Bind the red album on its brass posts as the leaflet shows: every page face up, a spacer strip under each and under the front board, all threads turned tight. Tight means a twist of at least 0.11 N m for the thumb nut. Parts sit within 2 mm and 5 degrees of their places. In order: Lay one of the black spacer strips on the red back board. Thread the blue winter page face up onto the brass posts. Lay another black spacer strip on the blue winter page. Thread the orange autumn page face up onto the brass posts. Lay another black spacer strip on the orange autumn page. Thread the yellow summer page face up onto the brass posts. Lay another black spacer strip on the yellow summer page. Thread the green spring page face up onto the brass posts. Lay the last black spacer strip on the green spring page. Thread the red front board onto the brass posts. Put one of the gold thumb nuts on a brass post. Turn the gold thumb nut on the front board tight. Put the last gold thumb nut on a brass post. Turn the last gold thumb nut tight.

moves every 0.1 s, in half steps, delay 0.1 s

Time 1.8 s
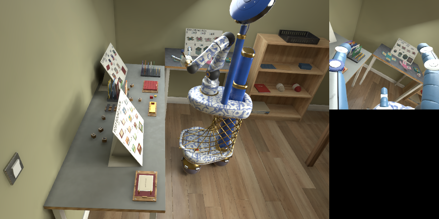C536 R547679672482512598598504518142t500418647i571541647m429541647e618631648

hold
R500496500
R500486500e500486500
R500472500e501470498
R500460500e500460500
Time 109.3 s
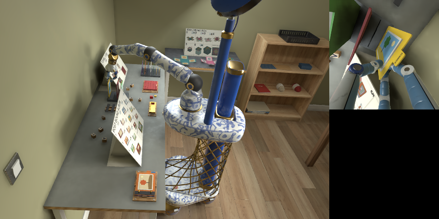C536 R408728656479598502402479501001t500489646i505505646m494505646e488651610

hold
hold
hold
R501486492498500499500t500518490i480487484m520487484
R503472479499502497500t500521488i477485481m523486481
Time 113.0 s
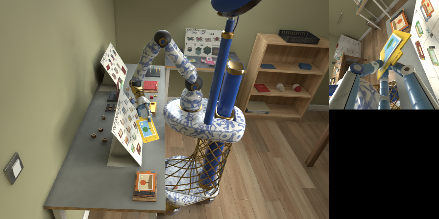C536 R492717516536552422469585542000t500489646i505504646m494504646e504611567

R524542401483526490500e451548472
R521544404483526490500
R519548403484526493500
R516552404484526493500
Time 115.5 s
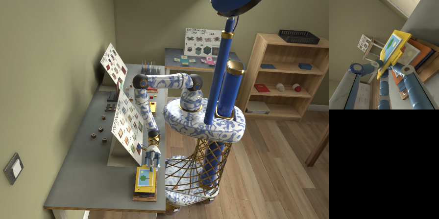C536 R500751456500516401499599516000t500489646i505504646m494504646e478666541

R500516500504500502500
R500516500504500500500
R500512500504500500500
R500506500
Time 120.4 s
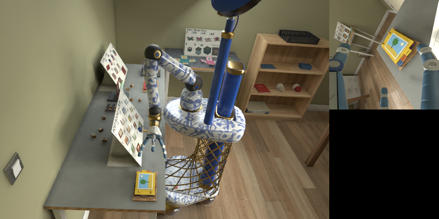C536 R500734473500551414498586551142t500417647i570541647m430541647e494625549

R496474524502494505500t500513501i493496500m507496500
R491460540503488508500t500513500i491495499m510494500
R487450553506482511500t500510500i491495500m510494500
R481442568507480514500t500506500i491495500m509494500
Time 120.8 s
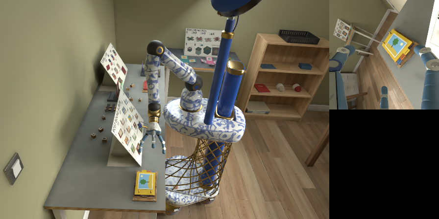C536 R499729478502552415493585552130t500429647i564537647m436537647e498619554

R474438578509480515500t500505500i490494500m510494500
R470442583511480516500t500504500i491494500m510494500
R466444586510480517500t500505500i491495500m510494500
R464448587510482517500t500507500i490494500m510494500
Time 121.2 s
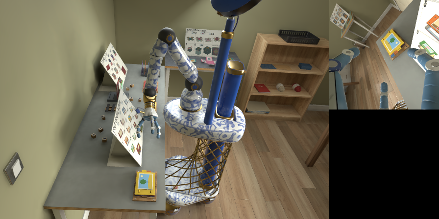C536 R493717494506558419475580555106t500436647i552530647m449530647e513605566

R463450589511482516500t500508500i490495500m510494500
R461452588511482516500t500508499i490494498m510494496
R461454588511482516500t500508500i490494494m510494492
R460456590511482516500t500508500i490494490m511494488
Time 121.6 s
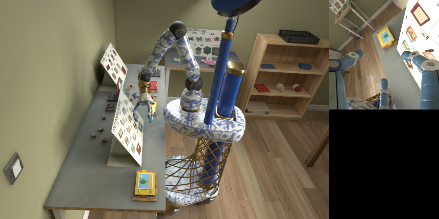C536 R485706514508565424458571557082t500445647i541524646m461522646e526598571

R458458589511482516500t500509499i489494488m510494490
R454460589512482516500t500512493i491495491m504498494
R452462588512484516500t500512490i497498496m503499498
R452464588513484515500t500512488i498499499m503499499
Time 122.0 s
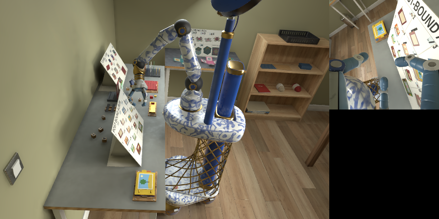C536 R476696533509572431443560556053t500457644i527516634m473515634e531596573

R451466590513482515500t500510494i499499499m502499499
R448470588513484515500t500504501i493496497m506496497
R446474588511484514500t500495504i499499500m501499500
R443480589514482513500t500498499
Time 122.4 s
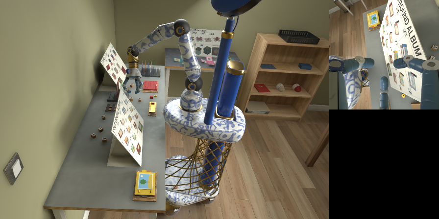C536 R466689553508579439430548553040t500470635i524514632m476514632e529597577

R441486588514482513500t500502495
R440496587514482513500t500505495
R440506585516482514500i495497498m505497498
R439522584518480514500t500508496i489494494m511494494
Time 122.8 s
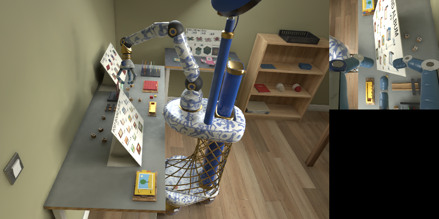C536 R454686573508585449420536547040t500470633i524513633m476514633e520602582

R438538580518480514500t500501500i501501500m499501500
R442552573517480512500m495503502
R446564563517480512500t500497502
R449576556517480512500
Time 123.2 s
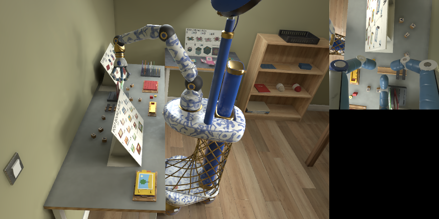C536 R441693591507592460410523538034t500473632i521512631m479512631e509610588

R454586550517480510500
R458590540519480511500
R461594533519480511500
R466598527518480508500
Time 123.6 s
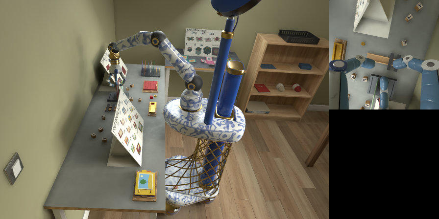C536 R431711602506596473404513526039t500472632i524514632m476514632e498621592

R469602521518480508500
R471604516520480509500
R473604512520480509500
R477592507518482508500
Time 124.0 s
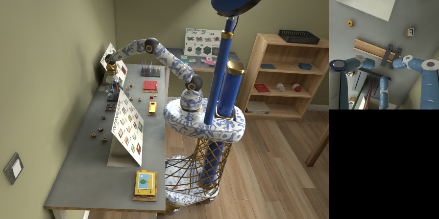C536 R424733608504599487401506512039t500472632i524514632m476514632e489632592

R481578503516484507500
R487558499512488507500
R492538499507494505500
R496520498504496502500
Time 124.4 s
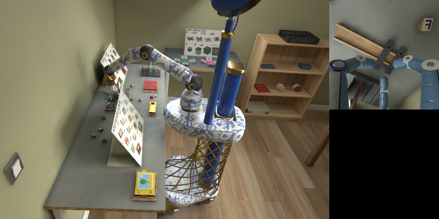C536 R420749609500600498400500501039t500472632i524514632m476514632e483641590

hold
R500500500
hold
R500502500
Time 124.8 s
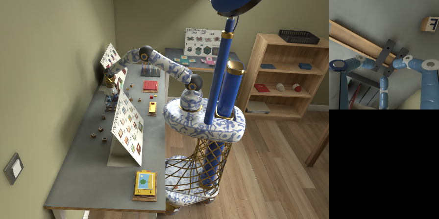C536 R419752609500600500400500499039t500472632i524514632m476514632e483642589

R500514500
R500526500502500501500
R501536498
R503538499
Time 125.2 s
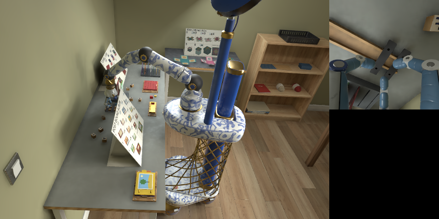C536 R419756609500600500400500499039t500472632i524514632m476514632e482644589

R502530501
R500518500
hold
hold
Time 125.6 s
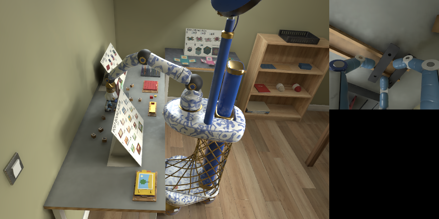C536 R419762609500600500400500499039t500472632i524514632m476514632e480648589

Rt500504500i498499500m502499500
R500500500t500507500i496498500m504497500
hold
Ri496498500m504497500
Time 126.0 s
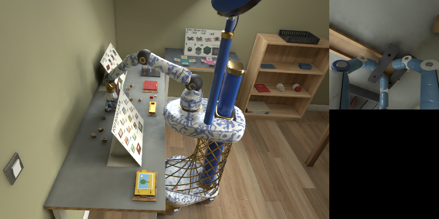C536 R419762609499600500400499499032t500477633i522513632m478512633e480648589

Rt500502500i496498500m504498500
Rt500502500i496498500m504498500
Rt500498500i496498500m502499500
Ri496497500m499500500
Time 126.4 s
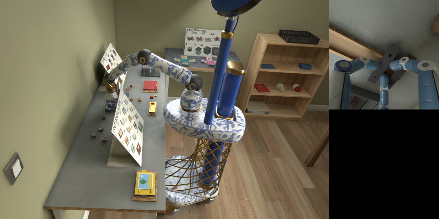C536 R419762609499600500400499499025t500479633i518511632m482511633e480648589

Ri496497500
Ri496497500
Ri496497500
Rt500502499i499499499m502499499
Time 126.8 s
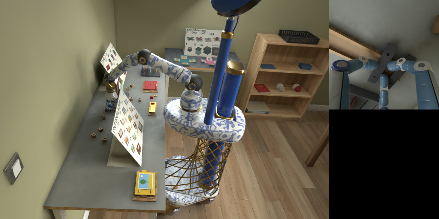C536 R419762609499600500400499499024t500477633i514508633m481511633e480648589

Rt500504499i498498498m504498498
hold
Rt500504499m503498499
hold
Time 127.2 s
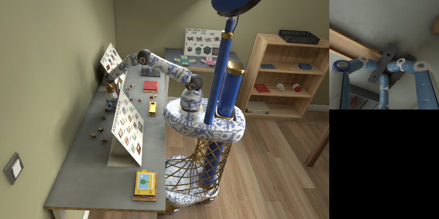C536 R419762609499600500400499499021t500478633i513509633m484510632e480648589

Ri498496498
hold
hold
R505486502500502500500
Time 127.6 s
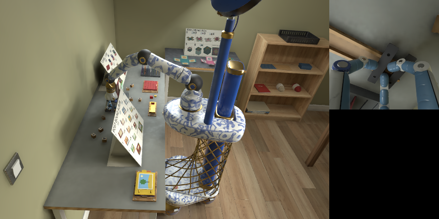C536 R419762609499600500400499499021t500478633i512509633m485509632e480648589

R514470504501504503500
R530452507500506504500
R548440510499508506500
R565430511499510508500t500504498i499496498m499499500
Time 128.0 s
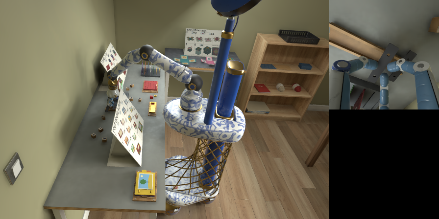C536 R424754610497600501400497503020t500478633i512509633m485509632e483641589

R576428507498514510500
R582428502498516510500
R584430493498516510500
R582432482498518510500
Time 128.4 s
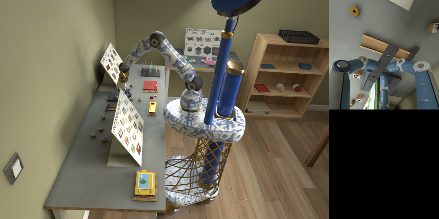C536 R440739611488599501402488513021t500478633i512509632m485509632e498620589

R582434468499520508500
R577438455498520505500
R572442442498520505500
R566450431498520505500
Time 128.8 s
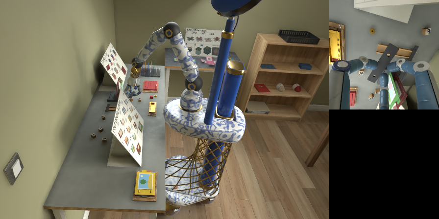C536 R457725603480598502406481528021t500478633i512509632m485509632e517603583

R560456419496522505500
R550466413495522502500
R542474405493520501500
R532482398491520500500
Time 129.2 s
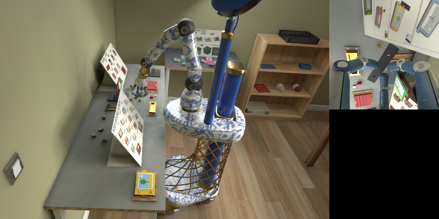C536 R469716585476597503413477543021t500477633i512509632m485509632e535595573

R526490396489520500500
R520498395488520497500
R515502393486518496500
R513506392486518496500
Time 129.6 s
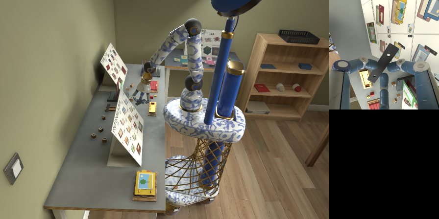C536 R474714563476597499420481557021t500478633i512509632m485509632e544593568

R514510390486518496500
R513512392488518497500
R513516392489518495500
R514516390490518493500
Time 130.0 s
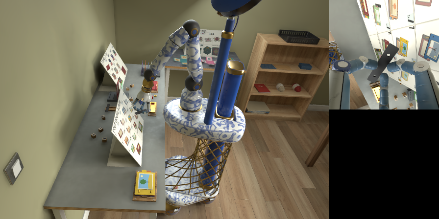C536 R477717539478597493429488569021t500478633i512509632m485509632e541594564

R517518394492518494500
R519520393492520494500
R520520391494520493500
R521522393494520493500
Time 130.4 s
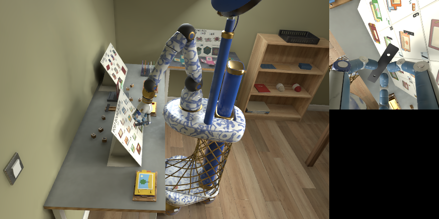C536 R480720519481598491438495578021t500478633i512509632m485509632e535596555

R522524396496520494500
R520526395497522492500
R520528395497522492500
R518530396499522493500
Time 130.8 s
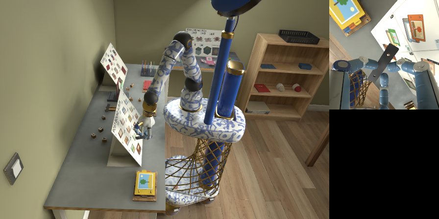C536 R485726493486599492453501588021t500478633i512509632m485509632e530602540

R515532397501522494500
R514536399501522494500
R512538398501522494500
R510538399501522494500
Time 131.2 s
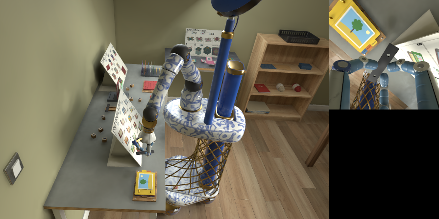C536 R488734470490599495469502595021t500477633i512509632m485509632e527612523

R508540398501524494500
R507542400501524494500
R507544405502522496500
R507540416502522496500
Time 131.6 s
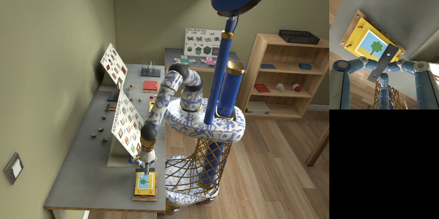C536 R490743449495600499486501599021t500477633i512509632m485509632e526628507

R506534426499518497500
R504524447496512498500
R501516468498508499500
R498506484498504499500
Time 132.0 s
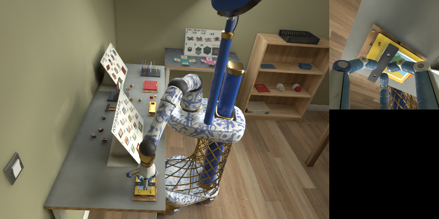C536 R492749435497600500498500600021t500477633i512509632m485509632e526644497

hold
hold
R499500502
R500500500
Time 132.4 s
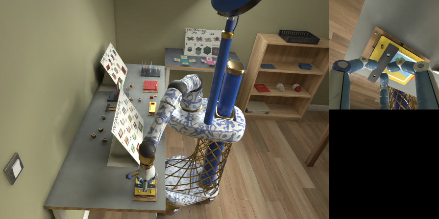C536 R491750433497600499500501600021t500477633i512509632m485509632e526647496

R500504491501502498500
R500508485500504496500
R500512485500502496500
R500514489500502496500
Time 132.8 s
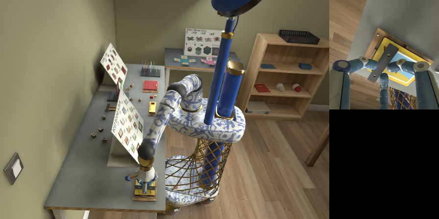C536 R491751431499600500501500600021t500477633i512509632m484509632e525650496

R501514494
R499514497
R500514500
R500514500
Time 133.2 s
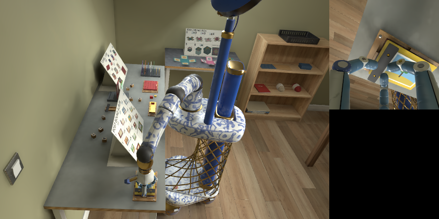C536 R491755430501600500502500600021t500477633i512509632m484509632e524654494

R500512500
R500510500
hold
hold
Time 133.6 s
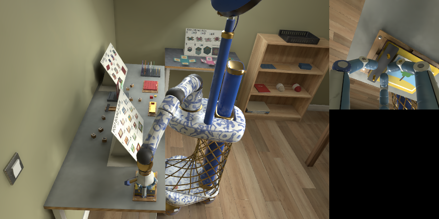C536 R491757430501600500502500600021t500477633i512509632m484509632e524656494

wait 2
Ri500497499
Rt500501499i500499500
Rt500499500i501500500m499500500
Rt500498500i501501500m499501500
Rt500498500i502501500m498501500
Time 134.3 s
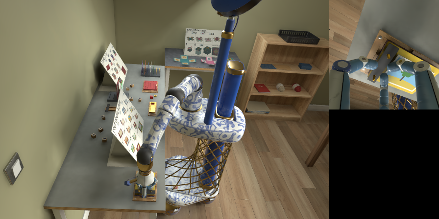C536 R491757430501600499502501600021t500477633i512509632m484509632e524656494

Rt500496499i508504500m495503500
Rt500498499i508504500
Rt500500499m496502501
Rt500501500
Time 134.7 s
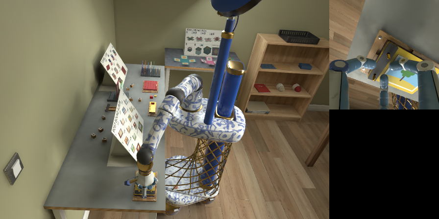C536 R491757430501600499502501600031t500474633i518512632m480511632e524656494

Ri502500500
hold
R500492500
R500482500
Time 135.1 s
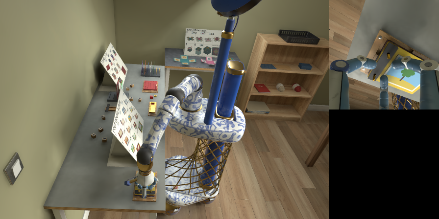C536 R491757430501600499502501600034t500475633i522513632m479512633e524656494

R500472500
R500468500
R500472500
R499480502
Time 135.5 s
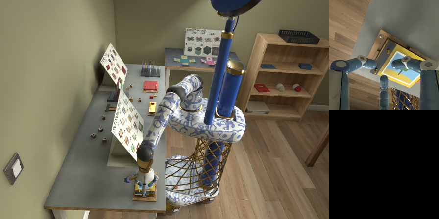C536 R491751430501600499502501600034t500475633i522513632m479512633e524653495

hold
R500496500
hold
hold
Ri500500501
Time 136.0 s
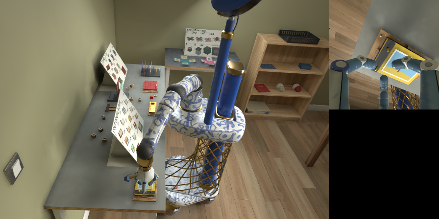C536 R491749430501600499502501600034t500475633i522513632m479512633e525651495

Rt500494506i506503506m494504506
Rt500478513i521512514m479513514
Rt500463515i533519515m467520515
Rt500455508i538522508m462522508
hold
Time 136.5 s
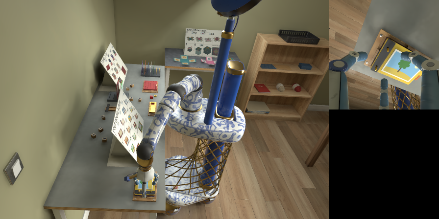C536 R491749430501600499502501600094t500445648i548527648m453528648e525651495

Rt500481497i517510497m483510497
Ri508505498
hold
hold
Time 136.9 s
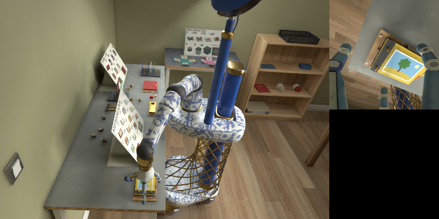C536 R491749430501600499502501600142t500419647i569540647m431540647e525651495

Rm499500500
R501498503t500505500i498498500m502498500
R502490514499496502500t500512500i493496500m508495500
R503480528498492504500t500512500i490494500m510494500
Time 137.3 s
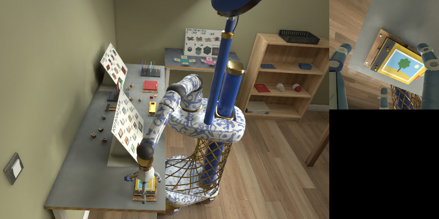C536 R491749430501600499502501600142t500421647i569540647m431540647e525651495

R508466547497488503500t500510500i490495500m510494500
R511456564496482505500t500506500i491495500m510494500
R513450580492478508500t500505500i491495500m510494500
R512446591491476509500t500504500i491494500m510495500
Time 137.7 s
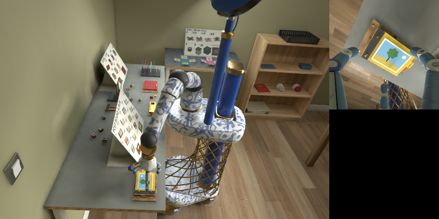C536 R493743439498600496492503600117t500434647i558534647m443533647e527636502

R509448598491476509500t500505500i491494500m510495500
R505452598492478508500t500507500i490494500m510494500
R499456600494478508500t500508500i490495500m510494500
R494462602494478508500t500509500i490495500m510494500
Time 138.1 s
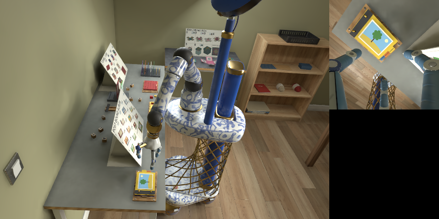C536 R495732459492599488474510596094t500440647i547527647m455526647e530614519

R488468602496480509500t500508500i490494500m510494500
R480470605498480510500t500508500i490494500m511494500
R474474602498480510500t500509500i489494500m511494500
R472478602500480511500t500512500i489494500m511494500
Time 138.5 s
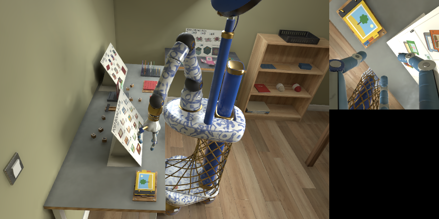C536 R492723485486597481457511589066t500452647i534519647m469518647e533602537

R471480601502482510500t500512500i489494500m511493500
R468482602505484509500t500512500i489493500m510494500
R469482600508484508500t500513500i495497500m505497500
R471480601508484508500t500513500i494497500m504498500
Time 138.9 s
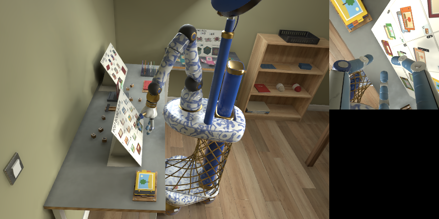C536 R485719507481596480444506583036t500467647i521512647m481511647e536596552

R472478602509484509500t500507500i497499499m502499499
R472478602512486508500t500503498i492495497m506496497
R474478602515486506500t500503500i499499500m501500500
R476478603515486506500t500502499i498499499m502499499
